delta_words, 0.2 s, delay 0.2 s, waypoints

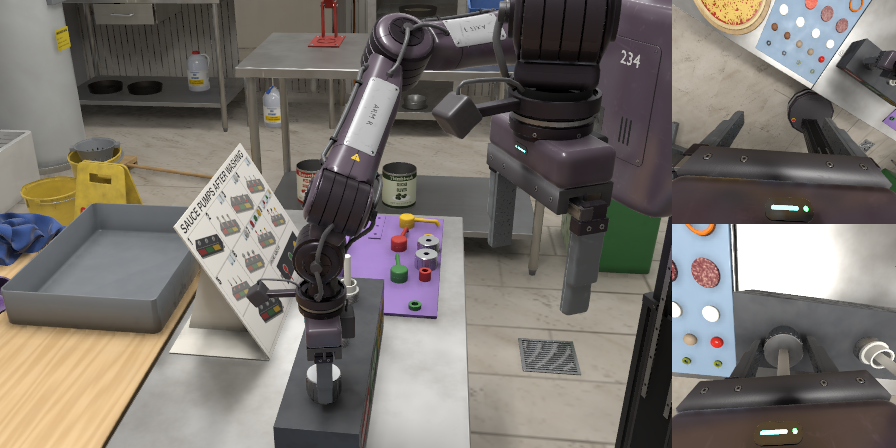R -30 661 848, 0 100 1, -7 -1 100, 61. L 164 305 545, 0 100 0, -29 0 96, 110. Base. Camera 1601, -1 44 90, 100 2 0

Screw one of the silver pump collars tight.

R right 1 ccw 48 L right 0 tipaway 0 B500500500
